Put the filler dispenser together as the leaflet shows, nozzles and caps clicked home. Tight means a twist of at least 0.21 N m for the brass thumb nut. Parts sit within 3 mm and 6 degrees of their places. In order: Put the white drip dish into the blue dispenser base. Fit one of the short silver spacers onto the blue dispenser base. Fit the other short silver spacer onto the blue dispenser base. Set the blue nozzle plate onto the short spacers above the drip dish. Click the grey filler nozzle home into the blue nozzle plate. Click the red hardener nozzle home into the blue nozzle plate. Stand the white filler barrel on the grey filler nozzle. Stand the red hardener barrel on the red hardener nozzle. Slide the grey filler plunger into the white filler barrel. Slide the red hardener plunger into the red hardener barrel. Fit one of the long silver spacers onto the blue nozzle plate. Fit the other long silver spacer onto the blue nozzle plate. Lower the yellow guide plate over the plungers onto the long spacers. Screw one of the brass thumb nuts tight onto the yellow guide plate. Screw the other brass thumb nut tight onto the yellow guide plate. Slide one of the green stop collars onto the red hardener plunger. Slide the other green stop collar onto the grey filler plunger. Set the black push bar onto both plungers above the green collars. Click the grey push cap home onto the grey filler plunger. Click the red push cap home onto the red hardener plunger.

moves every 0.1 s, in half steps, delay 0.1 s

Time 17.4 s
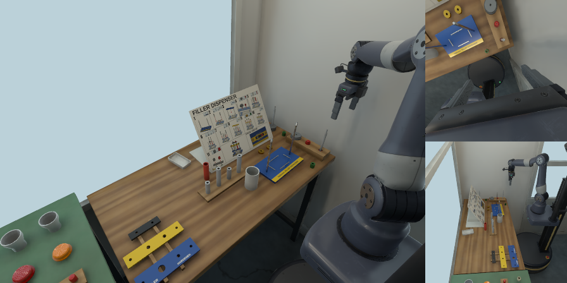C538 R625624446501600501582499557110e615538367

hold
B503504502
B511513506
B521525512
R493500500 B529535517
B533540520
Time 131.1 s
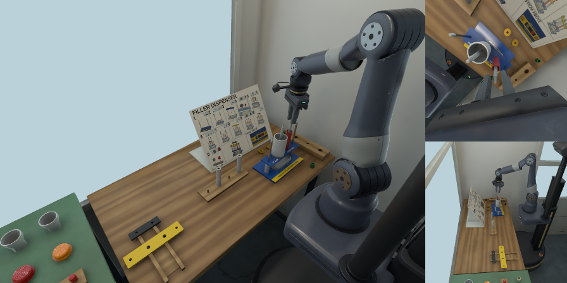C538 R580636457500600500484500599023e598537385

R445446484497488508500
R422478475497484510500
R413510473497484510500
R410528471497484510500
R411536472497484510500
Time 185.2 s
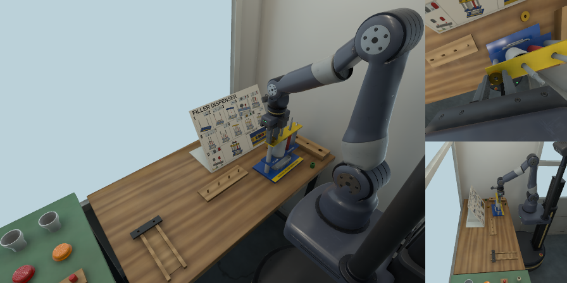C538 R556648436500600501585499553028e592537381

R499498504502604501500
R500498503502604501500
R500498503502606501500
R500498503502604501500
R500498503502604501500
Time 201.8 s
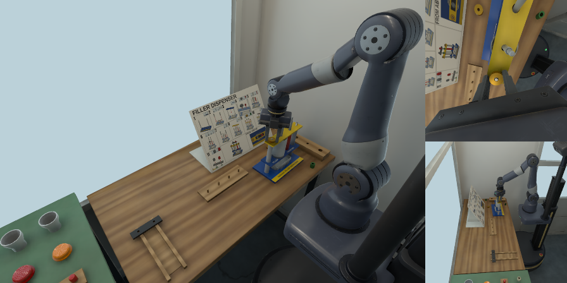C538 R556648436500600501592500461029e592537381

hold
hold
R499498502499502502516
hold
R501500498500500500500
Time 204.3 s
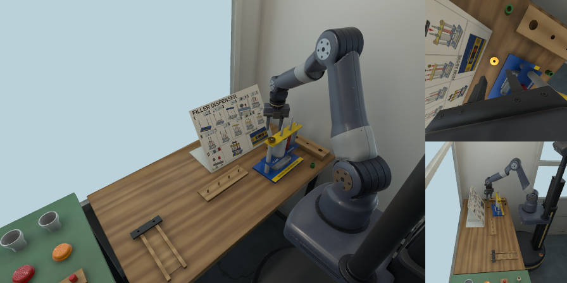C538 R569667480501600500599499485044e586554419

R500576500
R501550496502500501500
R501522496
R501502498502500501500
hold
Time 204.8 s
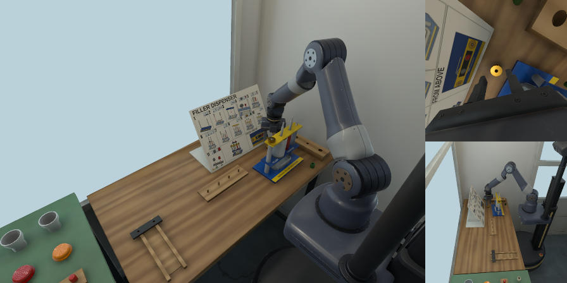C538 R568685481500600500599500485044e584562428

hold
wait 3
R501496498
hold
hold
R500500497
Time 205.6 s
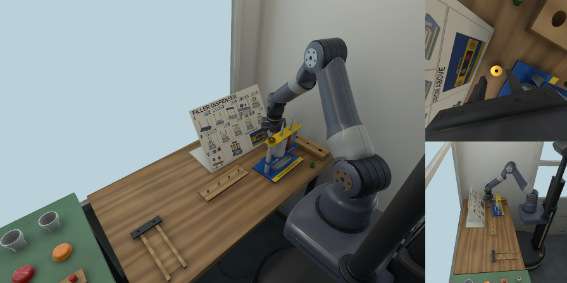C538 R568684481500600501599501485044e584562428

R500504497
R501524498
R504546498501498498500
R502550497
R500538497500500500500
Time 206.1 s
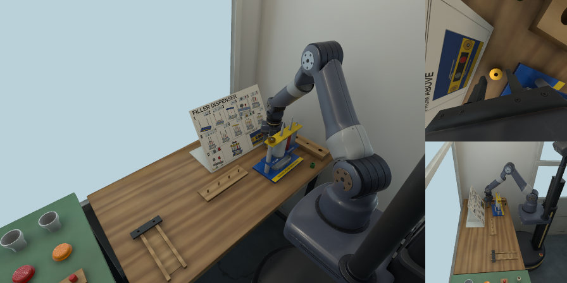C538 R568691481500600501599500486044e583565430

R500520500
hold
hold
R501498498500500500460
R501498498500500500460
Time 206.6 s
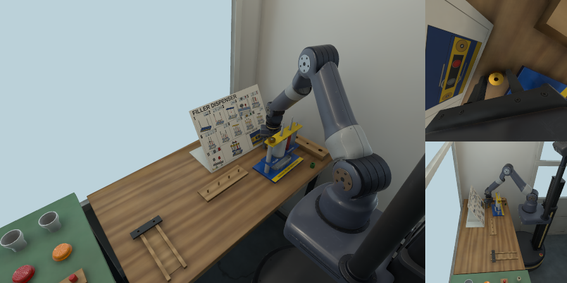C538 R568695481500600501599500485043e582568433

R501498498500500500461
hold
hold
hold
R502468501500498500506
R503434502500496500500
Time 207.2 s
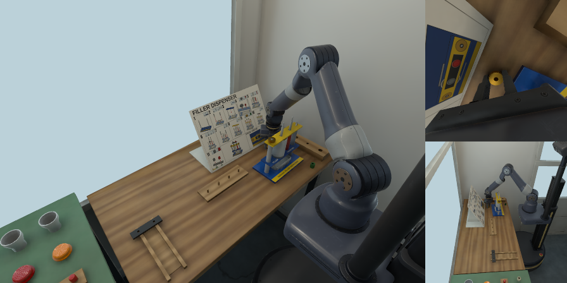C538 R568695481500600500599500485029e583567432

R506412502500494500500
R509406502498492499500
R510400500498490499506
R515402493498490499500
R522406487500490500500
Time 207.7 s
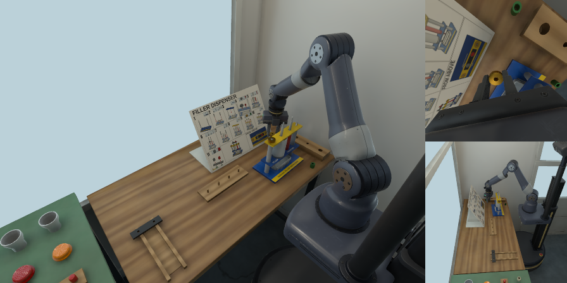C538 R570673481501600500600499492029e586557422

R527408480500490500500
R536414472500492500500
R542422464500492500500
R552438454500490500500
R555456449500492500500
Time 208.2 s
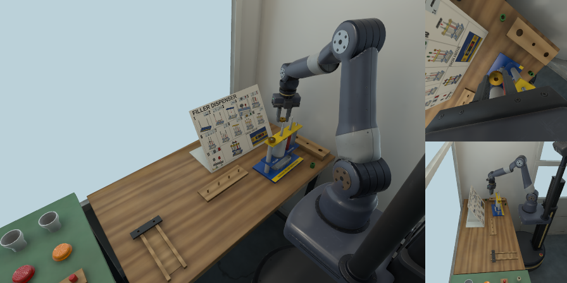C538 R579647474501600501600499501029e595543402

R551476451500494500500
R540490460500494500500
R522496477
hold
R500500500
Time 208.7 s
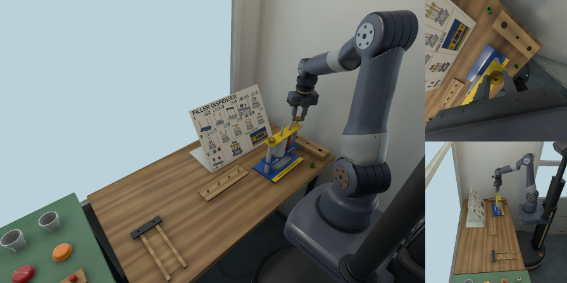C538 R590642464500600501600500506029e599539393

hold
hold
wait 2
R502500501
hold
hold
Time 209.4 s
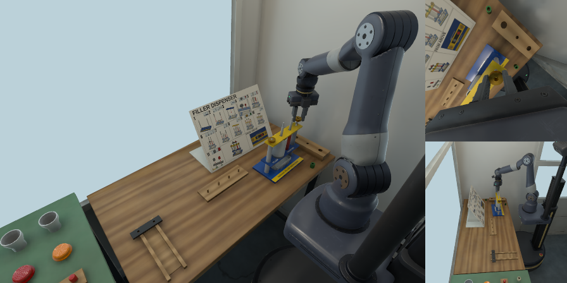C538 R590642464500600501600499506029e599539393

hold
R500508500500500500490
R500520500
R500524500
R500520500
R500512500
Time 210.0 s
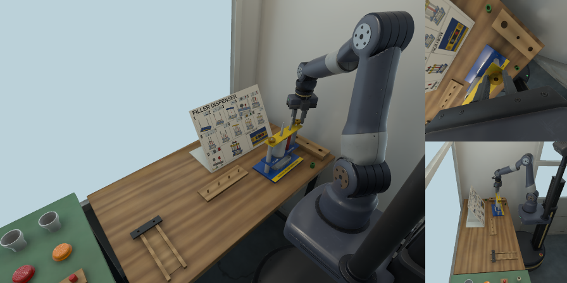C538 R589647465501600501600499506029e598540396

hold
hold
R500502497500546500504
R500502497500592500500
R500502497500608500500
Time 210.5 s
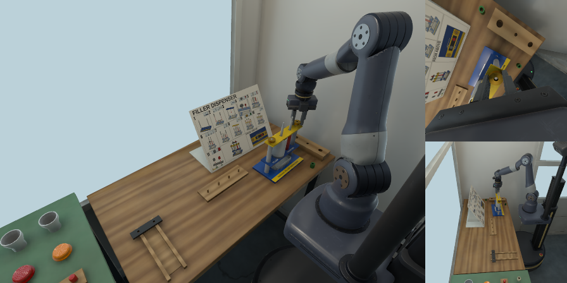C538 R590647465501600501599500484029e598540396

R500502497500610500500
R501502498500610500500
R501502498500612500500
R501502498500612500500
R500500497500612500500
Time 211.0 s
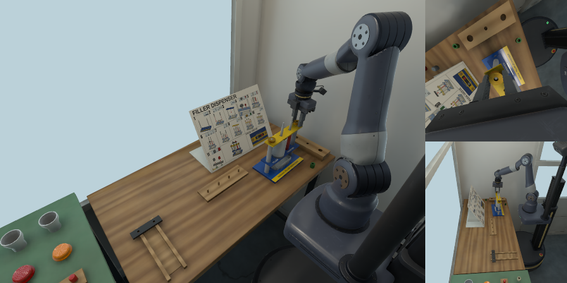C538 R589647465501600501528500404029e598540396

R500500497500610500500
R500500497500610500500
R500500497500612500500
R500500497500612500500
R500500497500610500500
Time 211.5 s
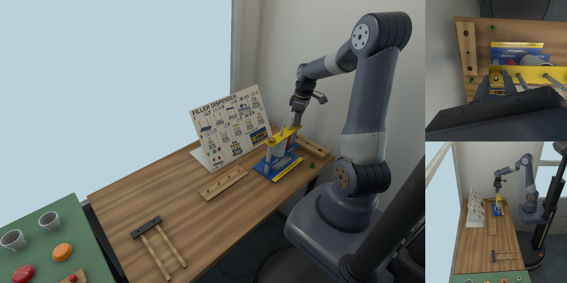C538 R589647465500600500433501426029e598540396

R500500497500604500500
R500500497500564500500
hold
R500500497500504500500
hold
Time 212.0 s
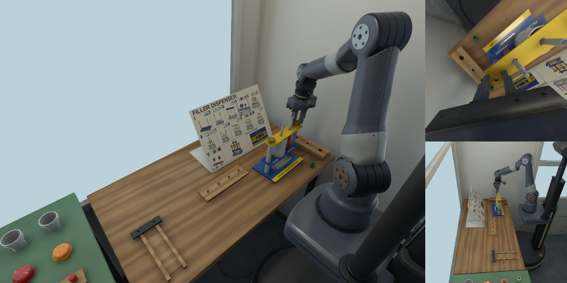C538 R590647465500600500406500467029e598540396

R500500497500500500510
R500500497500500500508
hold
hold
R501500498500494500500
R501500498500458500500
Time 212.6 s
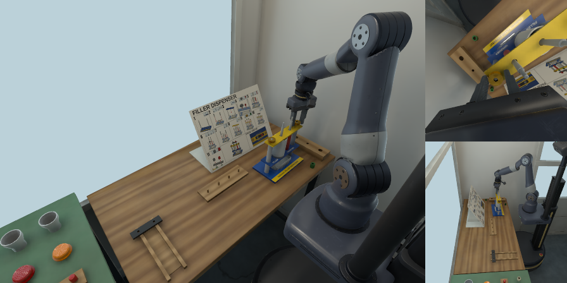C538 R589648464500600500406500467037e598540396

R500500500500418500500
R500498500500398500500
R500498500500396500500
R501500498500396500500
R501500498500396500500
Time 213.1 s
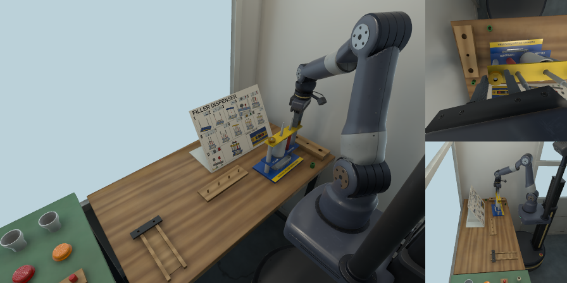C538 R589648464501600500449501414037e598540396

R500500500500398500500
R500498500499396502500
R503498500499396502500
R503500500500398500500
R500500500500396500500
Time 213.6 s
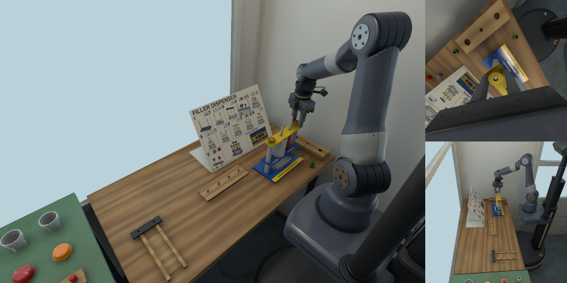C538 R589648464500600500543500410037e598540396

R498500499500396500500
R501500498500396500500
R501500498500394500500
R500498500499396502500
R500498500499398502500
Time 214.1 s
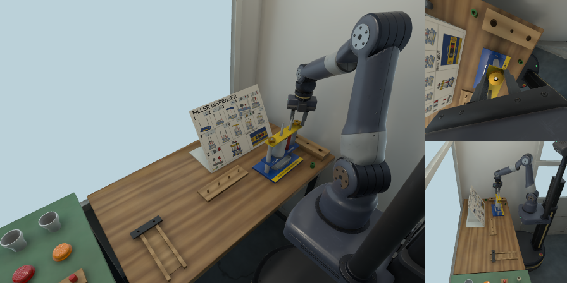C538 R589648464501600501599499486037e598540396

R501500498500398500500
R501500498500396500500
R500500500500396500500
R500500500500396500500
R500498500500396500500
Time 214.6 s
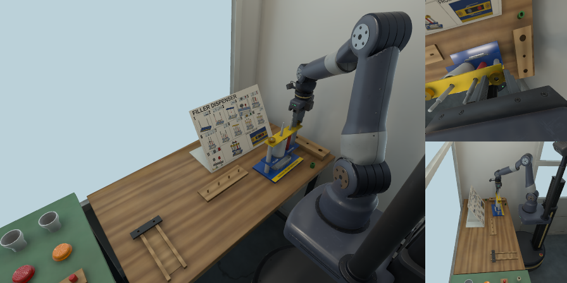C538 R589648464500600500567500574037e598541396

R501498498500396500500
R501500498500396500500
R501500498500396500500
R500500500500396500500
R500498500500396500500
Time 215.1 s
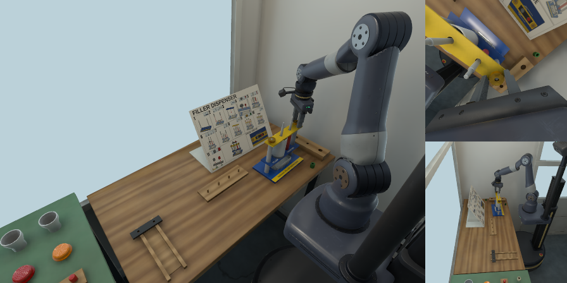C538 R589648464501600501467500594037e598540396

R500498500499396502500
R501500498499398502500
R501500498500396500500
R500500500500404500500
R500500500500440500500
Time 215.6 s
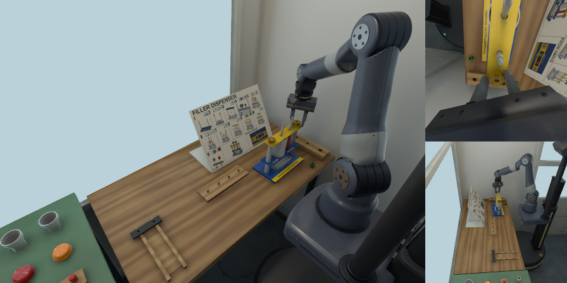C538 R589648464501600500403501526037e598541397

hold
hold
R501498498500500500489
hold
hold
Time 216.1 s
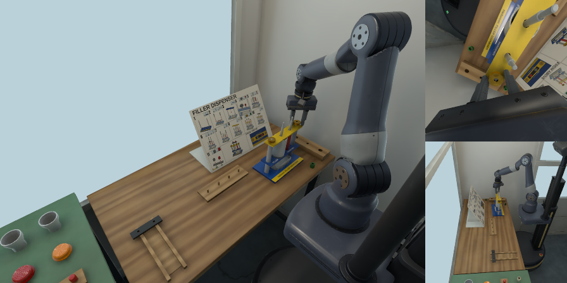C538 R590648464501600500400501507029e598540396

hold
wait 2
R500500500500544500500
R500500500500588500500
R500500500500604500500
R500500500501602498500
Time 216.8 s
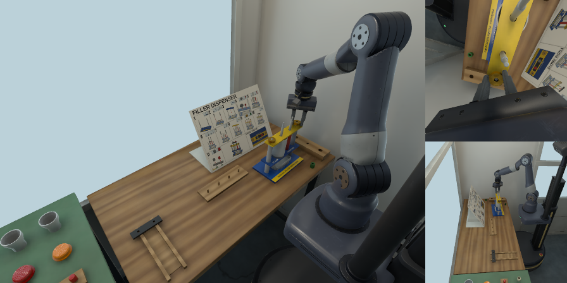C538 R589648464501600500408501539029e598541397

R500500500501604498500
R501498498500604500500
R501498498500606500500
R501498498500604500500
R501498498500604500500
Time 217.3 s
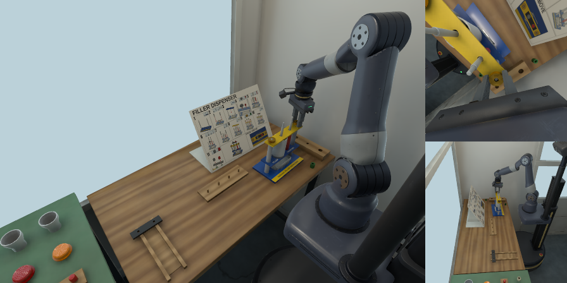C538 R589648465500600500480500598029e598541397

R502498497500604500500
R502498497501604498500
R502498497501604498500
R502498497500604500500
R501498496500604500500
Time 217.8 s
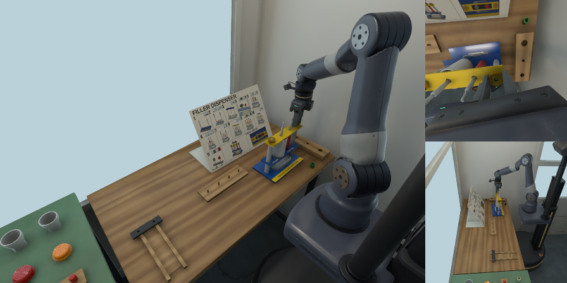C538 R589648465501600501577499564029e598540396

R500498497500604500500
R500498497500604500500
R500498497500602500500
R500498497500602500500
R500498497499604502500
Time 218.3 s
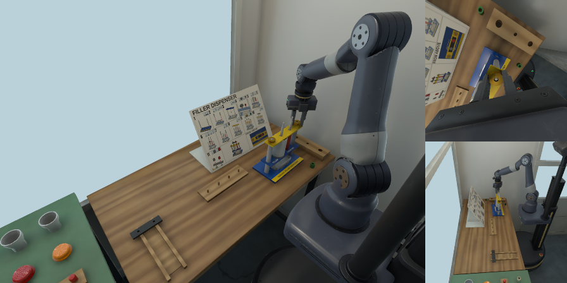C538 R590648465501600501598499481028e598540396

R500498497500604500500
R500498497500604500500
R500498497500604500500
R500498497500604500500
R500498497500606500500
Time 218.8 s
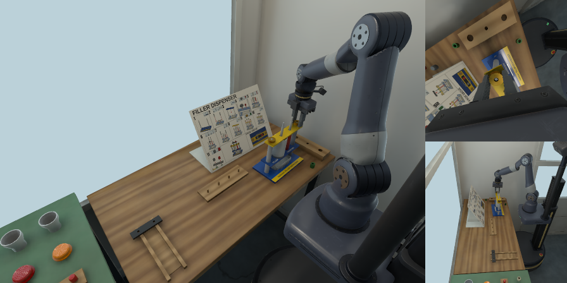C538 R590648465501600500540500408028e598541397

R500498497500606500500
R500498497500604500500
R498498499500604500500
R498498499500604500500
R498498499501604498500
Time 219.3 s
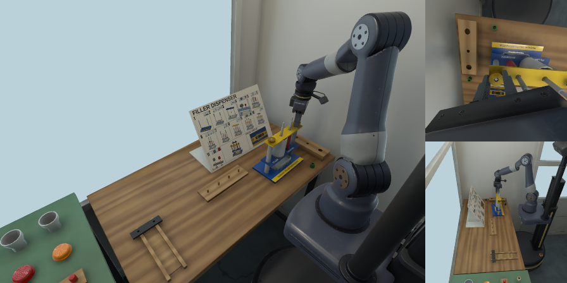C538 R590648465500600500438500422028e598541397

R498496499501596498500
R498496499500560500500
R498496499500522500500
hold
hold
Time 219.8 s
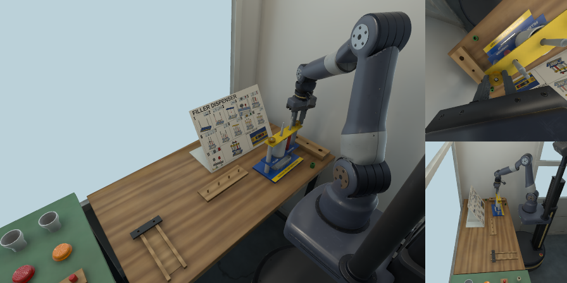C538 R590648465501600500406501467028e598541397

R498496499502500501508
hold
R501498498
hold
R501500498500492500500
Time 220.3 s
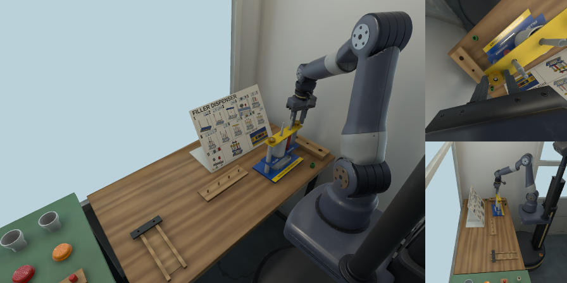C538 R589648465500600501405501467036e598540396

R500500500500456500500
R500500500500418500500
R500498500500398500500
R501498498500396500500
R501500498500396500500
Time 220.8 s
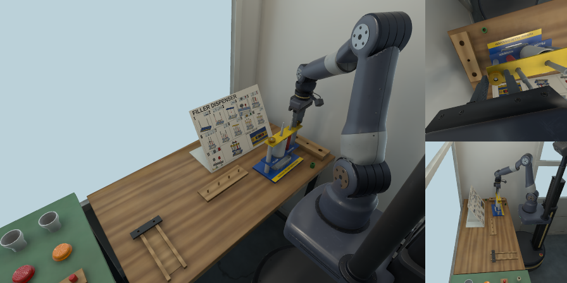C538 R589648465500600501442501419036e598540396

R501500498500396500500
R500500500500396500500
R500498500500394500500
R500498500497394500500
R501500498497396500500
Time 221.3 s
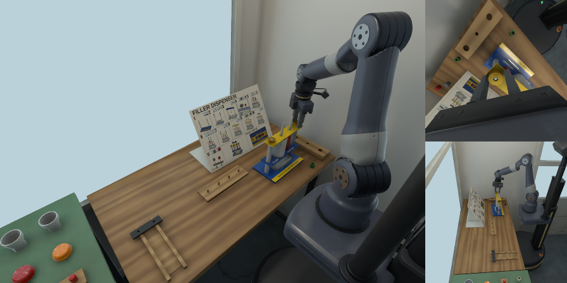C538 R589648464501600501535501406036e598540396

R501500498500396500500
R500500500502396501500
R500498500500396500500
R501500498500396500500
R501500498500396500500
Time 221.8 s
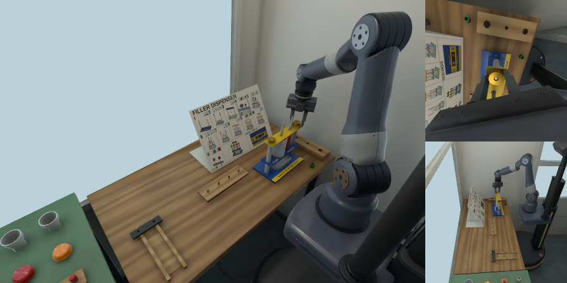C538 R589648465501600501594500467036e598540396

R500500500500396500500
R500498500500394500500
R500498500499394502500
R501500498498396499500
R501500498500396500500
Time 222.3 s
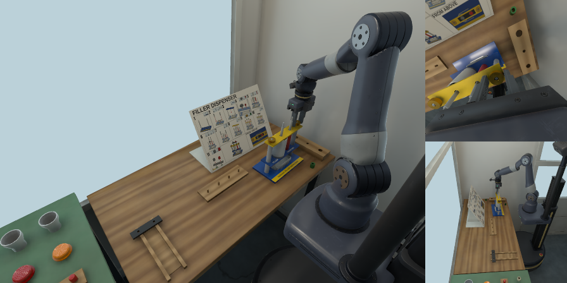C538 R589648465500600500573500568036e598541396

R500500500500398500500
R500498500500398500500
R500498500500396500500
R501498498500394500500
R501500498500394500500
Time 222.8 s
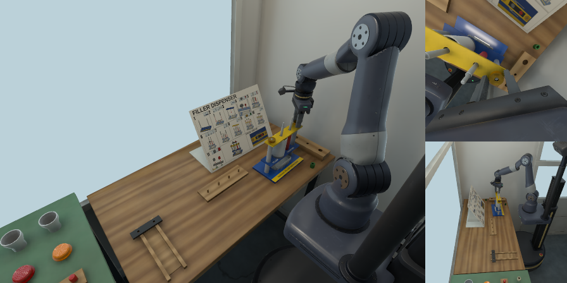C538 R589648465501600500495500600036e598540396

R501500498499398502500
R500500500499396502500
R500500500500396500500
R500500500500396500500
R501498498500404500500
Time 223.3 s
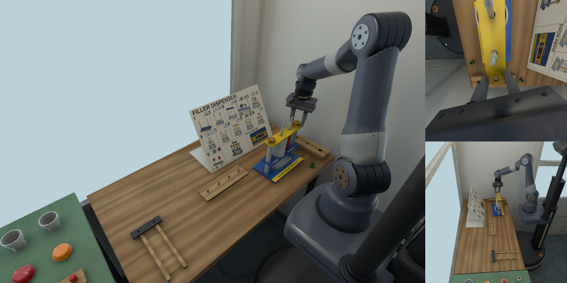C538 R589648465501600500414500550036e598541397

R501498498500438500500
hold
R500500500
R500500500500500500489
hold
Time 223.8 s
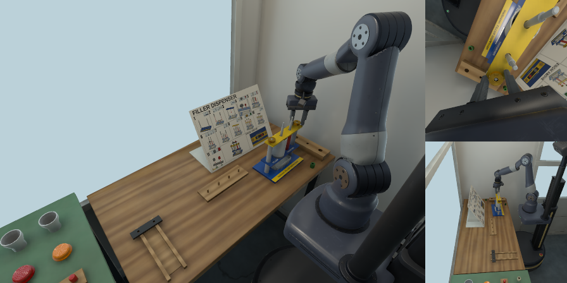C538 R589648464501600500400501506036e598540396

hold
hold
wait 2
R500500500502544501500
R500500500502588501500
R500500500500604500500
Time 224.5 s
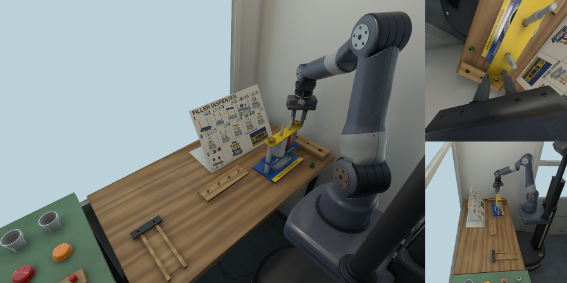C538 R589648465501600501404500528029e598540396

R501500498500604500500
R501500498500604500500
R501500498500604500500
R501500498500602500500
R501498498500606500500
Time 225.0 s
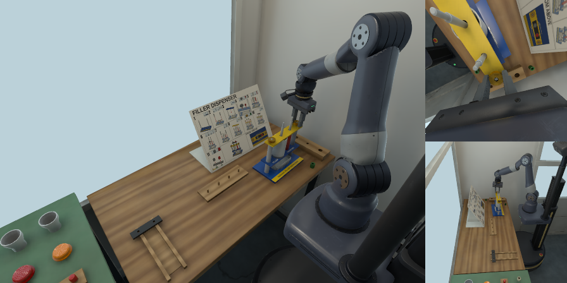C538 R589648465500600501460500592028e598540396

R501498498500604500500
R501498498500604500500
R501498498500604500500
R501498498500604500500
R500498497500604500500
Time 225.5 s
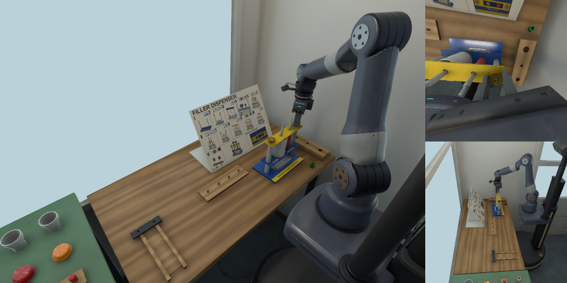C538 R589648465500600501554499584028e598541396

R501498496500604500500
R501498496500602500500
R501498496498604499500
R501498496498604499500
R500498497500606500500
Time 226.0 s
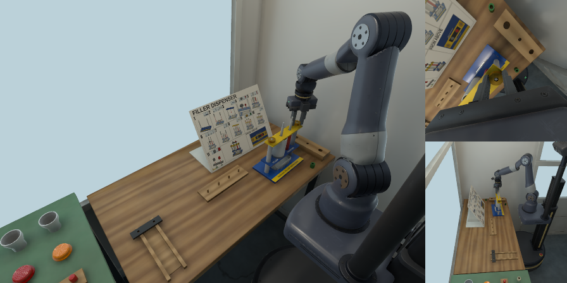C538 R590648465500600501600500502028e598541397

R500498497500604500500
R500498497500604500500
R500498497500602500500
R500498497500604500500
R500498497500606500500
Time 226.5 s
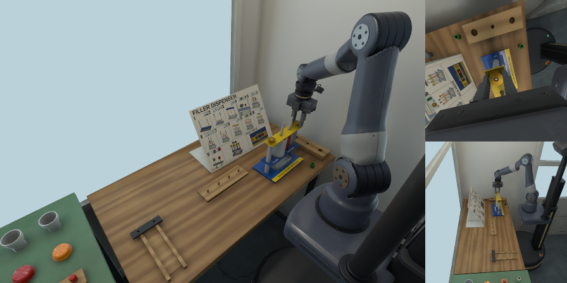C538 R590648465500600500549500413028e598541397

R500498497500604500500
R500498497500604500500
R500498497500604500500
R498498499500604500500
R498498499500604500500
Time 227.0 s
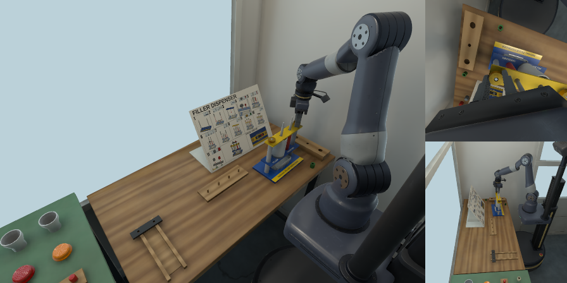C538 R590648465500600501463501407028e598541397

R498498499500604500500
R498498499500598500500
R498498499500560500500
R498498499498522499500
hold
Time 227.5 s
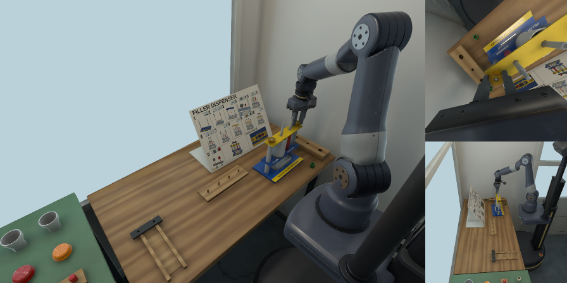C538 R590648465500600501406500465028e598540396

hold
R498498499502500501508
hold
R501498498500498500500
hold
